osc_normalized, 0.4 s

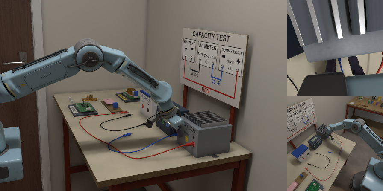R 791 -74 61, 42 0 -91, 0 -100 0, 26. Base. Camera 183 -1134 551, 38 89 -27, 92 -39 3

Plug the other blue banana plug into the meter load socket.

[-0.196, 0.153, 0.146, 0.000, -0.002, 0.053, 0.27, 0.000, 0.000, 0.000]
